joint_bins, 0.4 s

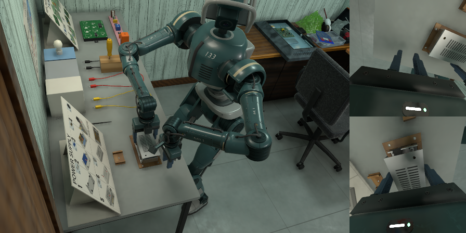R joints 78 2 -96 84 79 -83 5, 407 72 60, -1 0 -100, -98 21 1, 80. L joints 89 60 -102 116 84 -80 50, 402 256 104, 0 1 -100, -11 -99 -1, 30. Torso joints 402. Base. Camera 878 861 1129, -44 -56 -70, -85 51 12

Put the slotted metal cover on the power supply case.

129 131 124 138 119 131 137 162 128 128 128 128 128 128 128 70 128 128 128 128
